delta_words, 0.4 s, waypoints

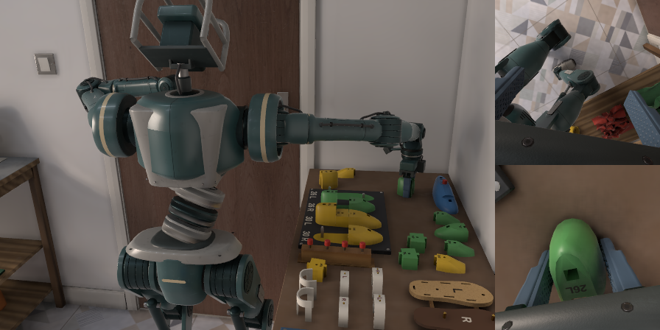R 518 702 1522, 0 100 0, 50 0 87, 49. L -249 514 1503, 1 100 0, 84 -1 55, 110. Base. Camera 716, -1 36 93, 100 4 0

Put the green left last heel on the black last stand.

R up 15 tipaway 0 close 14 L right 1 tipaway 0 B501500500
